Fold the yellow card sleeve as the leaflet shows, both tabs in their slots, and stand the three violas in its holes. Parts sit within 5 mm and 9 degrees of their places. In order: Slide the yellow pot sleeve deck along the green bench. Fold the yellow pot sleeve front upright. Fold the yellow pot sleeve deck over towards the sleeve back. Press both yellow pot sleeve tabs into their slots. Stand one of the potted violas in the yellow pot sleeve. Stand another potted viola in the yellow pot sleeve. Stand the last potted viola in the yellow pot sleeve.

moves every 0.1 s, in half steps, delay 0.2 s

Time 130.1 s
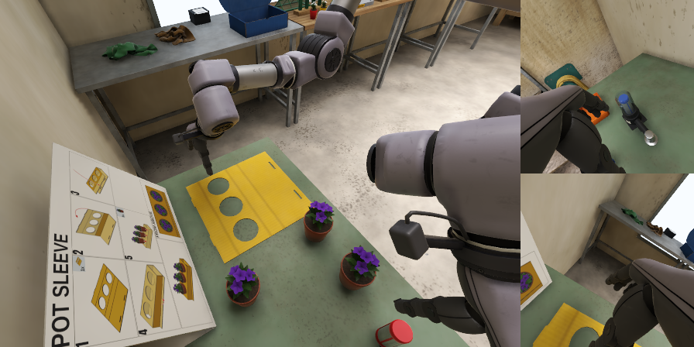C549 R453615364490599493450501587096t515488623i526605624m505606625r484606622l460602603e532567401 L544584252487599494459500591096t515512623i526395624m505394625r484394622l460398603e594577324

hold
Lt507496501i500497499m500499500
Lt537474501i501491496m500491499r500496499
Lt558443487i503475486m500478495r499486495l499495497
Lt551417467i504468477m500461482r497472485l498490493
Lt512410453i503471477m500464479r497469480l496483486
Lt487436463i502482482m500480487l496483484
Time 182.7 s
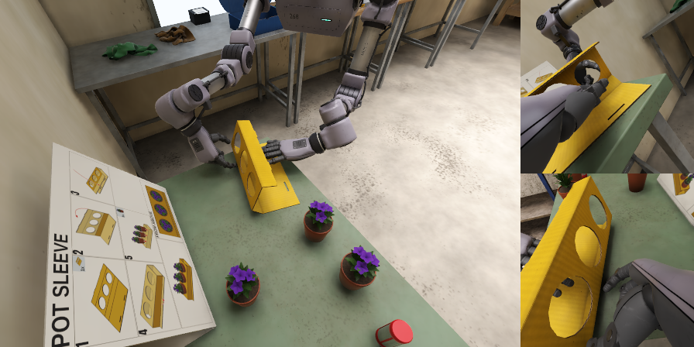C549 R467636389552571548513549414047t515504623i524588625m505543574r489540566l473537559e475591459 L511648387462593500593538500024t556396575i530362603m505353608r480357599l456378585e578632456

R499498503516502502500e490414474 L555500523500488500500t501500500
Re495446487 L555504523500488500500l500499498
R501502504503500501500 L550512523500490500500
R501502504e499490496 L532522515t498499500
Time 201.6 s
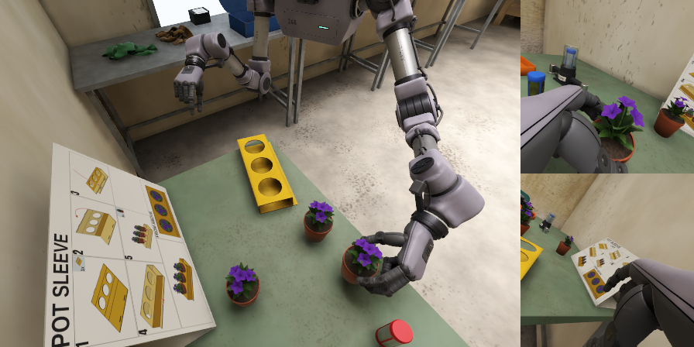C549 R440611416493587451488450414047t515504624i524588625m505543574r489540566l473537559e491634499 L545624294419559507513506599062t515493624i524415626m505417625r488459557l473461552e607607394

L480422536500510500500
L473426550500516500500
L466426561500518500500
L462428567500518500500
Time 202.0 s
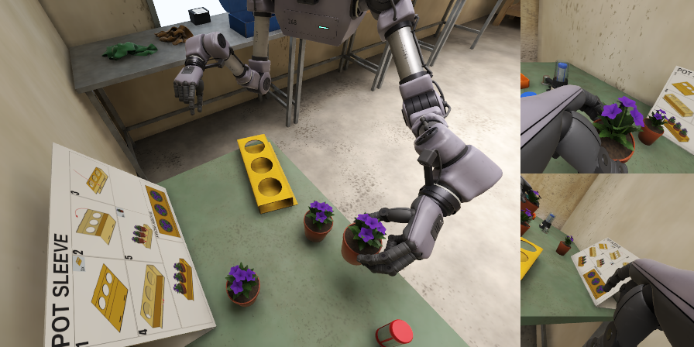C549 R440611416493587451488450414047t515504624i524588625m505543574r489540566l473537559e491634499 L542607299420559510517506598062t515493625i524415626m505417625r488458556l472460551e610605393

L461430569501518502500
L459436570501518502500
L456444574500520500500
L454454579500522500500
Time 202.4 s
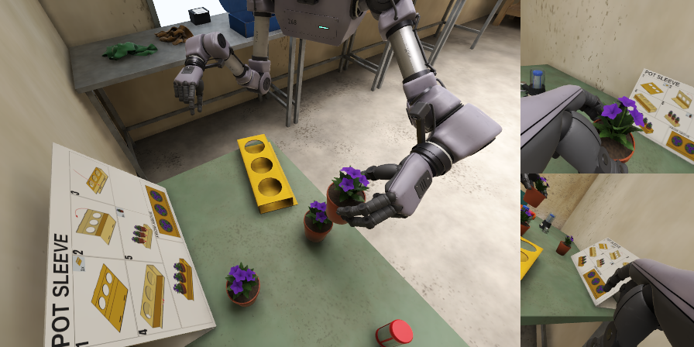C549 R440611416493587451488450414047t515504624i524588625m505543574r489540566l473537559e491634499 L533592314422559521530506595062t515493625i524415626m505417625r488458556l472460551e613604393

L452464584501524502500
L449478587503524501500
L449490587502524499500
L447498588500524500500
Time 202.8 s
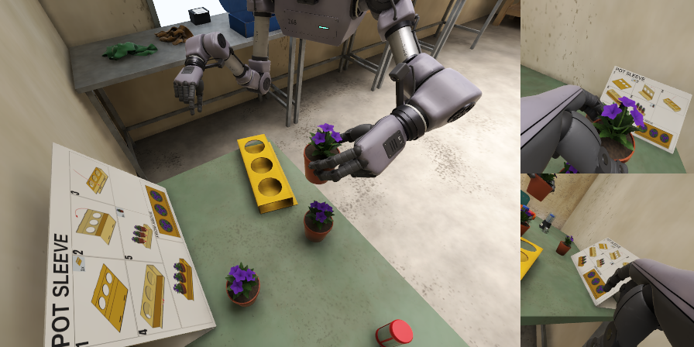C549 R440611416493587451488450414047t515504624i524588625m505543574r489540566l473537559e491634499 L524583333426559533544506589062t515493625i524415626m505417625r488458556l472460551e611605393

L448504590500526500500
L449514589501526502500
L450524585501524502500
L452538584500522500500
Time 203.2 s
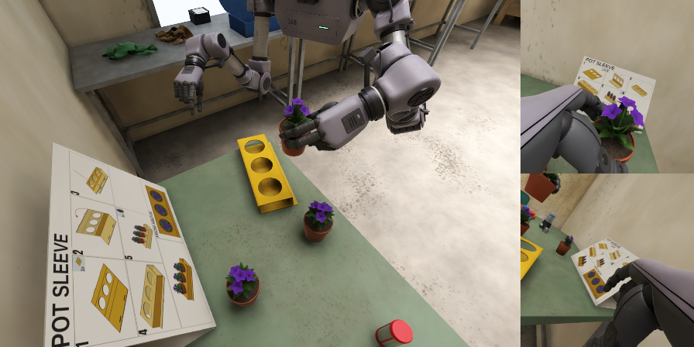C549 R440611416493587451488450414047t515504624i524588625m505543574r489540566l473537559e491634499 L512583353433559546560506580062t515493625i524415626m505417625r488458556l472460551e601611396

L453548581500520500500
L458556573500518500500
L461564569500518500500
L460570568500518500500
